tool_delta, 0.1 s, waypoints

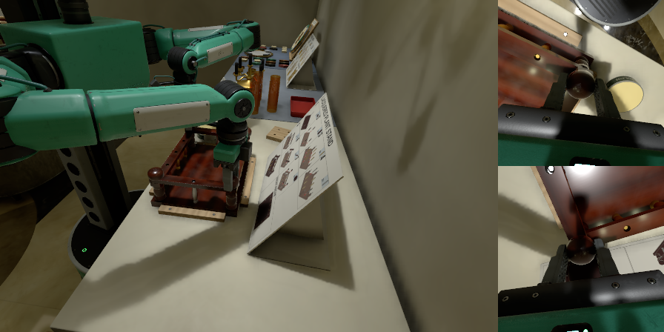R -23 403 494, 0 100 0, 28 0 96, 38. L -188 402 796, 0 100 0, -17 0 98, 38. Base. Camera 514, 3 58 81, 100 -5 0

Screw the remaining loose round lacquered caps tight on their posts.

R499500502500500598490 L500500500500500601490 B500500500
